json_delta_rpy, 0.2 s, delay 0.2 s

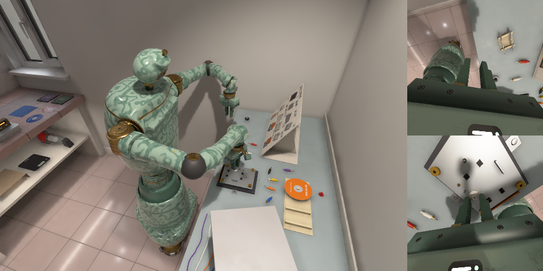R 499 -16 56, 0 1 -100, -50 -86 0, 18. L 393 313 133, 1 0 -100, 91 -42 1, 21. Base. Camera 617 -753 857, -27 73 -63, 95 31 -5

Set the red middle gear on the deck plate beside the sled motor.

{"right": {"position": {"x": -11.0, "y": -30.0, "z": 23.7}}}
